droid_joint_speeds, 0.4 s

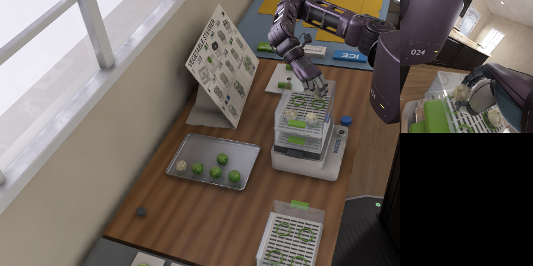R joints 98 61 -86 130 143 -58 -44, 285 -57 217, -24 25 -94, -24 92 31, 32, tips 13 17 104, 20 62 105, 5 61 105, -8 35 47, -18 35 43. Torso joints 634. Base. Camera 672 945 1057, -1 -74 -67, -98 13 -13

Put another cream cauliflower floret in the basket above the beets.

[-0.10, 0.01, -0.04, 0.02, -0.09, 0.05, -0.06, 0.79, 0.000, 0.000, 0.000, 0.000, 0.000, 0.000, 0.000, 0.000, 0.000, 0.000, 0.000, 0.000, 0.000, 0.000, 0.000, 0.000, 0.000, 0.000, 0.000]
